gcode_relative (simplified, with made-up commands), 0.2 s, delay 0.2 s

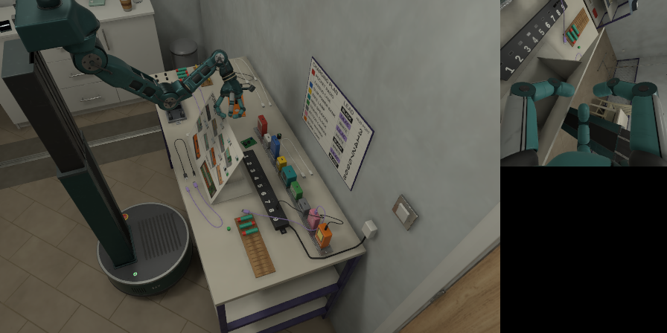R 521 -111 290, -35 -72 -59, -85 -2 52, 32, tips 0 -24 136, 21 12 137, -21 12 137. Base. Camera 193 -1159 1298, 24 59 -77, 93 -36 1

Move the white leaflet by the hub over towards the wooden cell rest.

G91 G1 X-0.1 Y0.9 Z-0.6 A0.1 B-0.2 C-0.3 S32.6
